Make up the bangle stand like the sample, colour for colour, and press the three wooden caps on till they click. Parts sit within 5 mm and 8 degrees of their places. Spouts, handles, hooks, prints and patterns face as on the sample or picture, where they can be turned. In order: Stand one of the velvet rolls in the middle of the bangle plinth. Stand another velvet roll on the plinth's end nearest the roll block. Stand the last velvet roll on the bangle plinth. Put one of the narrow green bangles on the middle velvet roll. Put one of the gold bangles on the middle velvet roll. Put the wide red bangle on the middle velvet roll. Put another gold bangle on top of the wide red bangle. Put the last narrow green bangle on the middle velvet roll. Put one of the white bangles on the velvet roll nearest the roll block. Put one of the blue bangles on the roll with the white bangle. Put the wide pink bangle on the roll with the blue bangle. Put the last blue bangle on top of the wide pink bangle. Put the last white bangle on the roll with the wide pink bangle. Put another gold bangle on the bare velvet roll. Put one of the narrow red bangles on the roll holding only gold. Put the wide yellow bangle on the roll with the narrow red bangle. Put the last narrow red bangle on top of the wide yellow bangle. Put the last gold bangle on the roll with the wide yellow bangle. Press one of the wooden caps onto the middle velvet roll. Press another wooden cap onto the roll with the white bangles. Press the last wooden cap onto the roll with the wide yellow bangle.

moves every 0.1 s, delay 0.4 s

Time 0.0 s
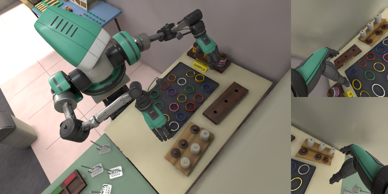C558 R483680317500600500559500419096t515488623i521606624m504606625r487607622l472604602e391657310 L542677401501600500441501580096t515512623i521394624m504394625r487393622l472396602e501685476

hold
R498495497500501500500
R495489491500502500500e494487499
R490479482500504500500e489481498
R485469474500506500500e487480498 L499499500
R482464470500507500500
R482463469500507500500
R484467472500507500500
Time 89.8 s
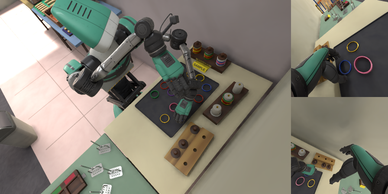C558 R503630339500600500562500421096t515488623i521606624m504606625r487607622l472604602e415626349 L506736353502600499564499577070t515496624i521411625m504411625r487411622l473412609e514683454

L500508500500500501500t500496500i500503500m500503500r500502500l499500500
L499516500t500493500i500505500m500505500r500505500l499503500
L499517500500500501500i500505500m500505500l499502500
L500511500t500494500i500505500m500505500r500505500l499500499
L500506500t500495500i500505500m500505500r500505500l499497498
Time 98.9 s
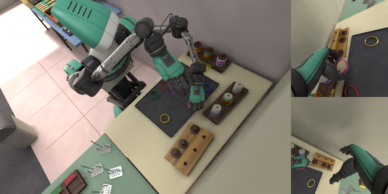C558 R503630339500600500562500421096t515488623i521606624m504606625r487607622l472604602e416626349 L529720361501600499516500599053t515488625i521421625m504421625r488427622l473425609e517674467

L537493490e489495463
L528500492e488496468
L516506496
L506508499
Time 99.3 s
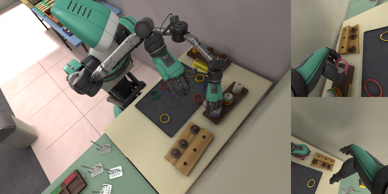C558 R503630339500600500562500421096t515488623i521606624m504606625r487607622l472604602e415627349 L550712355501600500517500599053t515488625i521420625m504420625r488427622l473425609e515671452

L501505501
hold
Lt499494499m500503500
L500500500
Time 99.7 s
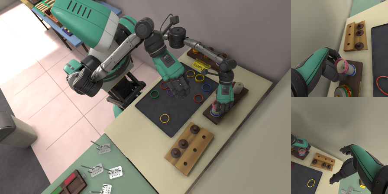C558 R503630339500600500562500421096t515488623i521606624m504606625r487607622l472604602e415626348 L556714353501600500517500599053t515488625i521420625m504420625r488427622l473425609e512670443

hold
L500501500
L500507501
L499514501500500499500
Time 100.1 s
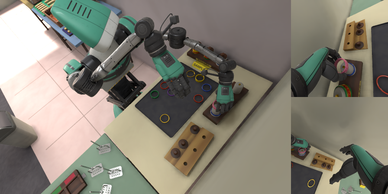C558 R503630339500600500562500421096t515488623i521606624m504606625r487607622l472604602e415626349 L556715354502600500516500599053t514488624i521420625m504420625r488427622l473425609e512671444

L499520501
L499522500
L500524500
L500524500
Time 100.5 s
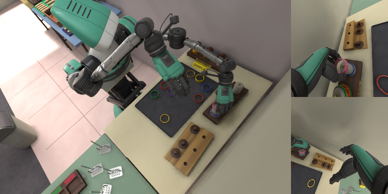C558 R503630339500600500562500421096t515488623i521606624m504606625r487607622l472604602e415626349 L556718354502600500516500599053t514488624i521421625m504420625r488427622l473425609e512672444

L500519500
L500511500
L500505500
hold
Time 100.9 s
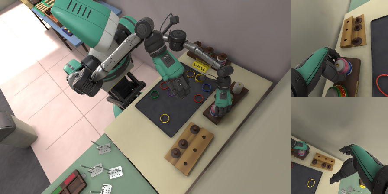C558 R503630339500600500562500421096t515488623i521606624m504606625r487607622l472604602e415626349 L556729354502600500516500599053t514488624i521421625m504420625r488427622l473425609e511677444

hold
hold
L500500501t501495500i500502500m500502500
Lt500498500i500501500m500501500
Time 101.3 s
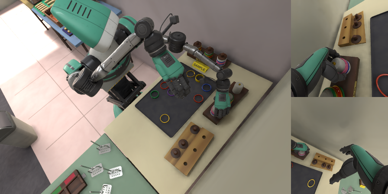C558 R503630339500600500562500421096t515488623i521606624m504606625r487607622l472604602e415626349 L556730354502600500516500599053t514489624i521421625m504421625r488427622l473425609e511678443

Lt500501500i500499500m500499500r500499500l500499500
L500499500t500501500i500499500r500498500l500498500
Lt500502500i500498500m500498500r500497500l500497500
L499498500t500503500i500497500m500497500r500497500l500497500
L499491500t500505500i500494500m500494500r500493500l500493500
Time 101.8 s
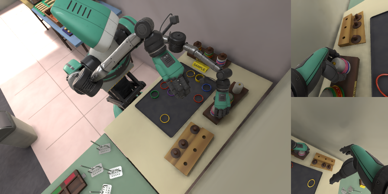C558 R503630339500600500562500421096t515488623i521606624m504606625r487607622l472604602e415626349 L556731354502600500516500599055t514490624i521420626m504420625r488426622l473424609e511678444

L500481500t500505500i500493500m500493500r500487500l501490500
L500467503500502500500m500494500r500488500
L499459508500504500500t501501500i500497500e506481510
L498464524500506500500l500499500e512484527
L498476540500507501500l499498500
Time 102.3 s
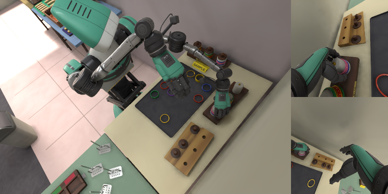C558 R503630339500600500562500421096t515488623i521606624m504606625r487607622l472604602e415626349 L556728354502600500516500599063t514493624i521415626m504415625r488421622l473418609e511677444

L498487550500508501500
L497495553500509501500l499498499
L496502553501509501500
L497507552501509501500
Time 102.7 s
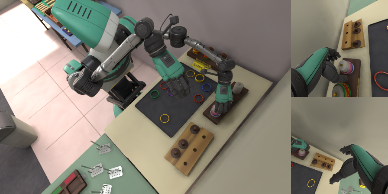C558 R503630339500600500562500421096t515488623i521606624m504606625r487607622l472604602e415626349 L555714360503600500522500597069t515495624i521411626m504411625r487411622l473411609e515671455

L497517549501509501500
L497525544500509501500e497507534
L498534534500509501500e496508524
L499539524500508501500
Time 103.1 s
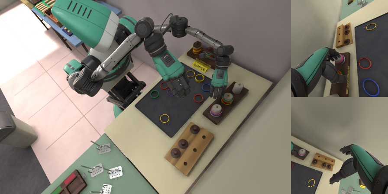C558 R503630339500600500562500421096t515488623i521606624m504606625r487607622l472604602e415626349 L554712382502600500534500594069t515495624i521411626m504411625r488411622l473412610e517673475

L499538513501506500500
L500531506501504500500
L500520502
L499512501500501500500
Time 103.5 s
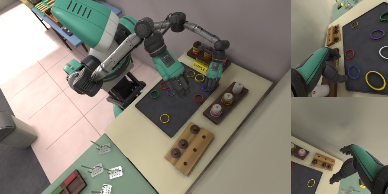C558 R503630339500600500562500421096t515488623i521606624m504606625r487607622l472604602e415626349 L553724398502600499546500589069t515495624i521411626m504411625r488411622l473412610e515677485

L499505500
hold
hold
hold
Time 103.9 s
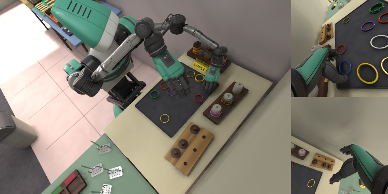C558 R503630339500600500562500421096t515488623i521606624m504606625r487607622l472604602e415626349 L552736401501600500551500586069t515495624i521411626m504411625r488411622l473412610e515680485

L500508500500500501500t500494500i500504500m500505500r500504500l500502500
L500515500l500502500
L500517500t500494500i500504500m500505500r500504500l499501499
L500512500t500495500i500504500m500505500r500505500l499498499
Lt500495500i500504500m500505500r500505500l499496498
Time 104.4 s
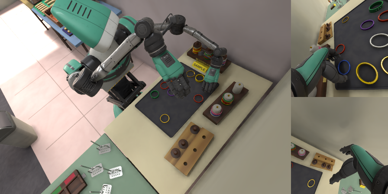C558 R503630339500600500562500421096t515488623i521606624m504606625r487607622l472604602e415626349 L552737401501600500551500586069t515495624i521411626m504411625r487411622l473413610e515681485

L500503501i500504500m500505500r500505500l499495498
Lt500495500i500505500m500505500r500505500l499492498
L501502501t500501500m501500500r500505500
L501498501t500499500i500501500
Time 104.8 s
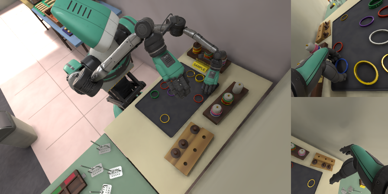C558 R503630339500600500562500421096t515488623i521606624m504606625r487607622l472604602e415626349 L552742400500600499551500586057t515489624i521417626m504417625r488417622l473418611e515683484

L501490500t500495500i500501500m500501500
L500476497500497500500
L500464493500494500500e502485503
L500458483500492500500i500503500m500502500e504482495
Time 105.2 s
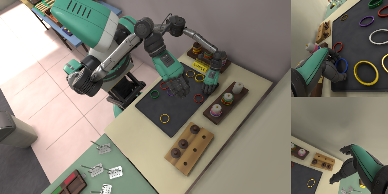C558 R503630339500600500562500421096t515488623i521606624m504606625r487607622l472604602e415626349 L552742400500600499551500586055t515489624i521419626m504419625r488423622l473411609e515683484

L501457471500491500500
L501463460500491500500
L502469454500490500500
L503477450500490500500
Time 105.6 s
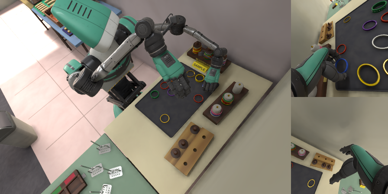C558 R503630339500600500562500421096t515488623i521606624m504606625r487607622l472604602e415626349 L553732399501600500546500589054t515487624i521419626m504419625r488424622l472410609e516678484

L503482448500490500500
L502486447500490500500
L502489449499491499500
L502496457499493499500
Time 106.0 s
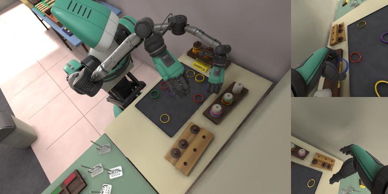C558 R503630339500600500562500421096t515488623i521606624m504606625r487607622l472604602e415626349 L554717382500600500533500594054t515487624i521419626m504419626r488424622l472410609e517674470

L502502468500495499500
L502508482500497499500
L501509493
L501506500
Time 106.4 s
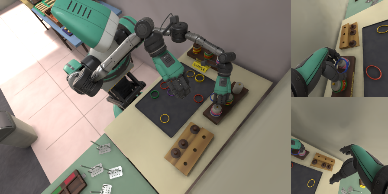C558 R503630339500600500562500421096t515488623i521606624m504606625r487607622l472604602e415626349 L555711360500600500520500598054t515487624i521419626m504419626r488424622l472410609e514671449

L500502501
hold
hold
L500507501500500499500
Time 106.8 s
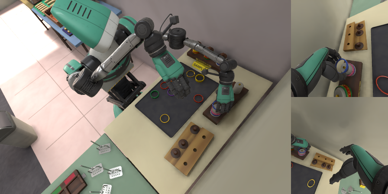C558 R503630339500600500562500421096t515488623i521606624m504606625r487607622l472604602e415626349 L556714354500600500517500599054t515487624i521419626m504419626r488424622l472410609e511671443

L501515502
L501522502
L500523501e500507500
L499520500
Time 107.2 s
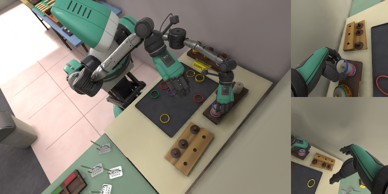C558 R503630339500600500562500421096t515488623i521606624m504606625r487607622l472604602e415626349 L556715354501600500517500599054t515487624i521419626m504419626r488424622l472410609e512672443

L500513500
hold
L500502500
hold
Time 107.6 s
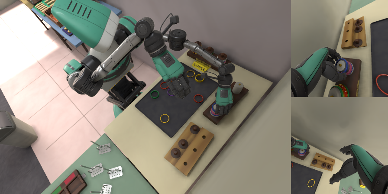C558 R503630339500600500562500421096t515488623i521606624m504606625r487607622l472604602e415626349 L556724354501600500517500599054t515487624i521419626m504419626r488424622l472410609e512675444

hold
L500500500t499497500i499502500
Lt500499500i500501500m500501500
L500499500t500501500i500499500m500499500r500499500
Lt500501500i500498500m500498500r500498500l500499499
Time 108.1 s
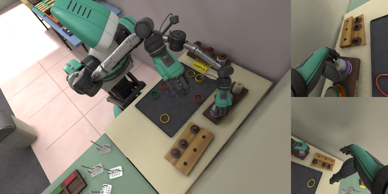C558 R503630339500600500562500421096t515488623i521606624m504606625r487607622l472604602e415626349 L556726354501600500517500599055t515488624i521419626m504419626r488424622l472410609e511676443

Lt500502500i500497500m500497500r500497500l500498499
L499498501t500503500i500497500m500497500r500497500l500496499
L499490501t500506500i500495500m500494500r500492500l500493498
L499480502i500495500r500489500l499493497
L493472511t500504500l500498499
L485470523
L478480536l499500500
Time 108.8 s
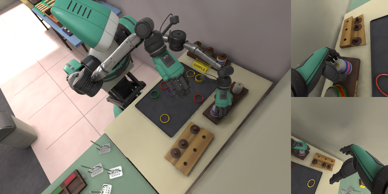C558 R503630339500600500562500421096t515488623i521606624m504606625r487607622l472604602e415626349 L556725354501600500517500599062t515491624i521415626m504415626r488419622l473407608e512675444

L473492544l499501500e511497564
L470502548e506498564
L469506549
L469508548
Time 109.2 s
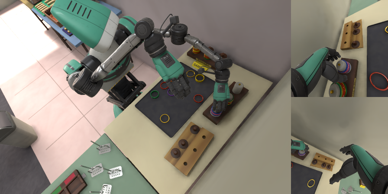C558 R503630339500600500562500421096t515488623i521606624m504606625r487607622l472604602e415626349 L551714362502600499517500599069t515495625i521411626m504411625r488410622l473408608e516672459

L470508548
L470509547
L470509547
L471510547
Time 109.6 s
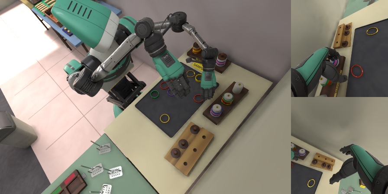C558 R503630339500600500562500421096t515488623i521606624m504606625r487607622l472604602e416626349 L538716382503600499516501599069t515495624i521411626m504411625r488410622l473412610e516672485

L471514546
L473520543
L477525537
L484528526
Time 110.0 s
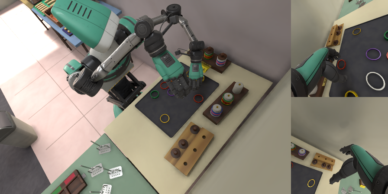C558 R503630339500600500562500421096t515488623i521606624m504606625r487607622l472604602e416626349 L525720401503600499516501599069t515495624i521411626m504411625r488410622l473412610e508672507

L491528515
L496522506
L499514502
L500507500
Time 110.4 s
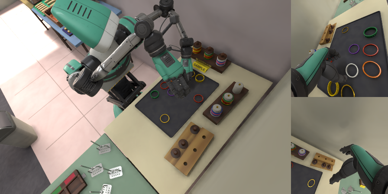C558 R503630339500600500562500421096t515488623i521606624m504606625r487607622l472604602e416626349 L516729416502600499517501599069t515495624i521411626m504411625r488410622l473412610e499670520

hold
hold
hold
L500507500t500495500i500503500m500505500r500504500l500502500
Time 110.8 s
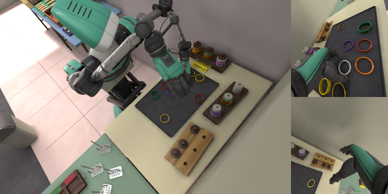C558 R503630339500600500562500421096t515488623i521606624m504606625r487607622l472604602e416627349 L515736418502600499517500599069t515495624i521411626m504411625r488410622l473412610e498670521

L500515500500500501500l500502500
L500517500i500503500m500505500r500504500l499501499
L500513500t500496500i500503500m500505500r500504500l499498499
L500507500t500496500i500503500m500505500r500505500l499497498
Li500503500m500505500r500505500l499495498
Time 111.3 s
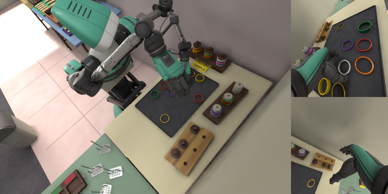C558 R503630339500600500562500421096t515488623i521606624m504606625r487607622l472604602e416626349 L515739418501600499517500599065t515493625i521413626m504414626r488412622l473415610e499671520

Li500504500m500505500r500505500l499492498
L500502501t500495500m500505500r500505500
L500498501i500504500m500505500r500505500
L501492499t501500500i500504500m500501500r500505500
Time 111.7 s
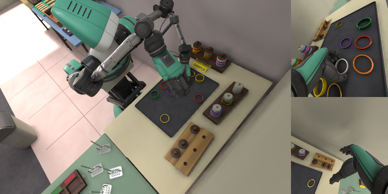C558 R502630339500600500562500421096t515488623i521606624m504606625r487607622l472604602e415626349 L515742417501600499517501599059t515491624i521416626m504418625r488418622l473418611e499671520

L505482491t500501500i500505500r500506500
L510474482i500506500r500506500
L518473470t500498500i500501500r500501500e517502477
L524475461t500493500i500501500m500502500e522502467
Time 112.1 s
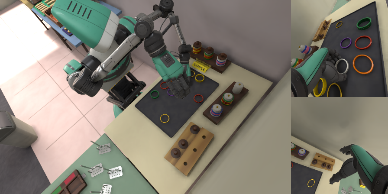C558 R503630339500600500562500421096t515488623i521606624m504606625r487607622l472604602e416627349 L515742418501600499517501599054t515489625i521420626m504421626r488424622l472410609e499671520

L527478457
L527481456
L527481456i500503499
L527481456m500503499
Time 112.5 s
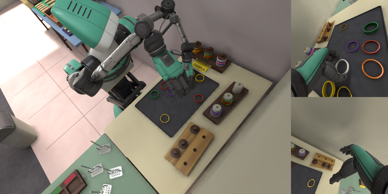C558 R503630339500600500562500421096t515488623i521606624m504606625r487607622l472604602e415626349 L521732409501600499517501599054t515491624i521422626m504422625r488429622l472410609e506672511

L526481456
L527481455e509495449
L527482456
L528482456
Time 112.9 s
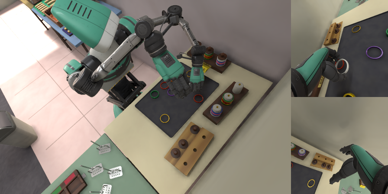C558 R503630339500600500562500421096t515488623i521606624m504606625r487607622l472604602e415626349 L532724391500600500517500599053t515490625i521421626m504421626r488427622l472410609e514674492

L527484457
L526487458
L522494464
L517501473
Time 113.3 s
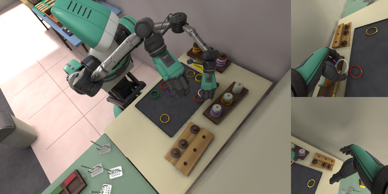C558 R503630339500600500562500421096t515488623i521606624m504606625r487607622l472604602e415626349 L544716372500600500517500599053t515490625i521422625m504422625r488427622l472410609e517672469

L510506486
L504508495
L502507501
hold
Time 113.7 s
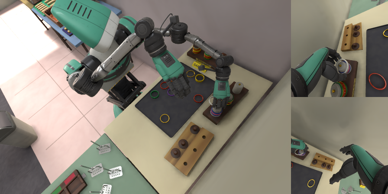C558 R503630339500600500562500421096t515488623i521606624m504606625r487607622l472604602e415626349 L554712356499600500517500599053t515490625i521422625m504422625r488427622l472410609e513670445

hold
hold
L500507499500500499500
L501514499500500498500
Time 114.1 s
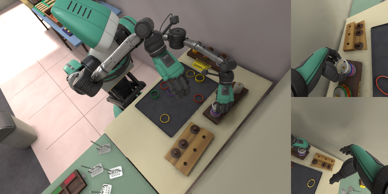C558 R503630339500600500562500421096t515488623i521606624m504606625r487607622l472604602e415626349 L556714354500600500517500599053t515490625i521422625m504422625r488427622l472410609e512671443

L501519500
L501518500
L500513500
L499508500
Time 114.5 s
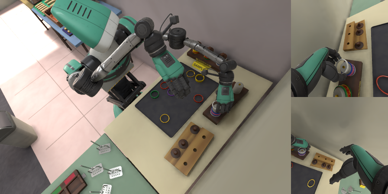C558 R503630339500600500562500421096t515488623i521606624m504606625r487607622l472604602e415626349 L556716353501600500517500599053t515490625i521422625m504422625r488427622l472410609e511672443

L499503500
hold
hold
hold
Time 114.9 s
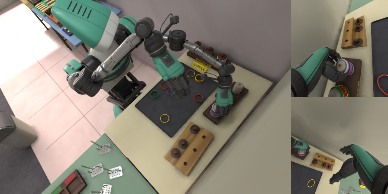C558 R503630339500600500562500421096t515488623i521606624m504606625r487607622l472604602e415626349 L556723353502600500517500599053t515490625i521422625m504422625r488427622l472410609e511675443

Lt501497500i500501500m500501500
Lt501500500i500500501m500500501
L500499500t500501500i500499500m500499500r500499500l500499500
Lt499502500i500498500m500498500r500498500l500498499
Lt499502500i500498499m500497499r500497500l500497499
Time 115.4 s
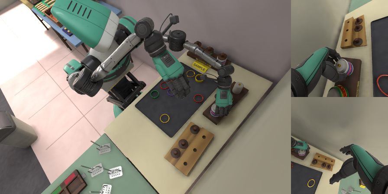C558 R503630339500600500562500421096t515488623i521606624m504606625r487607622l472604602e415626349 L556724353502600500517500599053t515490625i521422625m504422625r488427622l472410609e511675443

L500498500t500503500i500497500m500497500r500496500l500496499
L498490500t500506500i500492500m500491500r500489500l499493497e502492503
L494482500t500504500r500487500l500495498
L477484501t500502500r500489499l500497499
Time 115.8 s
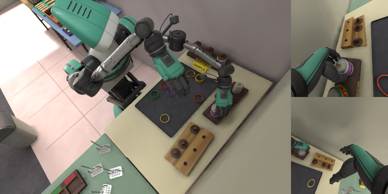C558 R503630339500600500562500421096t515488623i521606624m504606625r487607622l472604602e415626349 L556723353502600500517500599057t515492625i521419625m504420625r488425622l473410609e511675443

L457492501l500499500
L446501501t500499500l500502501
L443506501r500499500l500503501
L443509500l500503501
